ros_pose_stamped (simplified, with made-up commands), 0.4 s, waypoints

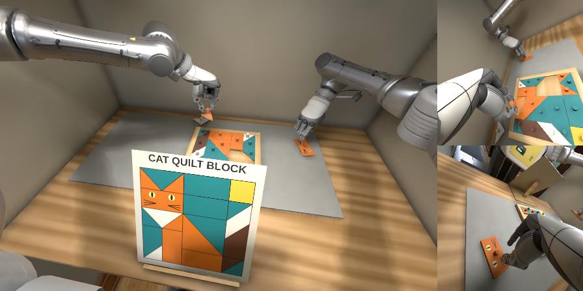R 699 -240 70, 0 1 -100, -77 64 0, 11, tips 15 32 134, 16 70 136, 7 47 80, -11 44 71. L 627 127 206, 1 1 -100, -54 84 1, 1, tips 17 -38 134, 17 -62 135, 7 -48 68, -11 -46 60. Base. Camera 136 12 543, 69 11 -71, 16 -99 0
right_pose: {position: {x: 0.6995, y: -0.2399, z: 0.0696}, orientation: {x: -0.427, y: 0.904, z: 0.003, w: 0.002}}
right_gripper: {position: 0.0106}
right_thumb: {thumb_x: 0.0154, thumb_y: 0.0316, thumb_z: 0.1345}
right_index: {index_x: 0.0162, index_y: 0.0699, index_z: 0.1358}
right_middle: {middle_x: 0.0069, middle_y: 0.0468, middle_z: 0.0802}
right_ring: {ring_x: -0.0106, ring_y: 0.0439, ring_z: 0.0708}
left_pose: {position: {x: 0.6268, y: 0.1267, z: 0.2057}, orientation: {x: -0.279, y: 0.960, z: 0.006, w: 0.006}}
left_gripper: {position: 0.0009}
left_thumb: {thumb_x: 0.0166, thumb_y: -0.0383, thumb_z: 0.1337}
left_index: {index_x: 0.0172, index_y: -0.0624, index_z: 0.1353}
left_middle: {middle_x: 0.0074, middle_y: -0.0484, middle_z: 0.0680}
left_ring: {ring_x: -0.0107, ring_y: -0.0463, ring_z: 0.0601}
base: {forward: 0.0000, left: 0.0000, turn_left: 0.000}

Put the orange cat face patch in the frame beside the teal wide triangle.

right_pose: {position: {x: 0.7011, y: -0.2480, z: 0.0624}, orientation: {x: -0.424, y: 0.905, z: -0.001, w: 0.001}}
right_gripper: {position: 0.0107}
right_thumb: {thumb_x: 0.0154, thumb_y: 0.0314, thumb_z: 0.1345}
right_index: {index_x: 0.0160, index_y: 0.0696, index_z: 0.1358}
right_middle: {middle_x: 0.0068, middle_y: 0.0470, middle_z: 0.0805}
right_ring: {ring_x: -0.0106, ring_y: 0.0440, ring_z: 0.0706}
left_pose: {position: {x: 0.6138, y: 0.0698, z: 0.1502}, orientation: {x: 0.018, y: 1.000, z: 0.003, w: -0.001}}
left_gripper: {position: 0.0003}
left_thumb: {thumb_x: 0.0173, thumb_y: -0.0462, thumb_z: 0.1314}
left_index: {index_x: 0.0183, index_y: -0.0549, index_z: 0.1330}
left_middle: {middle_x: 0.0074, middle_y: -0.0479, middle_z: 0.0682}
left_ring: {ring_x: -0.0107, ring_y: -0.0454, ring_z: 0.0608}
base: {forward: 0.0000, left: -0.0002, turn_left: -0.001}
